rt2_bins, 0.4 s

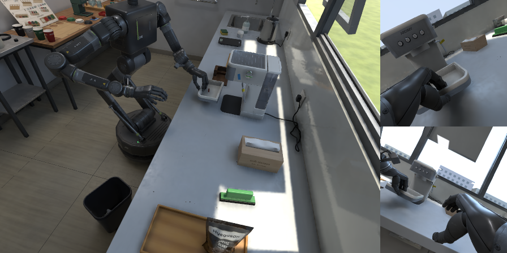R 421 -332 918, 59 43 -68, 68 18 71, 70, tips 15 4 125, 21 90 125, 4 89 125, -12 89 121, -27 90 109. L 538 -60 878, 42 -19 -89, -91 -9 -41, 7, tips 15 -31 124, 22 -54 126, 5 -52 124, -13 -50 122, -27 -52 109. Base. Camera 962 -1074 1583, -31 66 -68, 87 48 7

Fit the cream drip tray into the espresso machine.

0 128 128 128 128 128 128 68 128 128 128 128 128 128 128 128 128 128 128 128 128 128 128 138 131 118 127 131 132 255 128 128 128 128 128 128 128 128 128 128 128 128 128 128 128 128 128 128
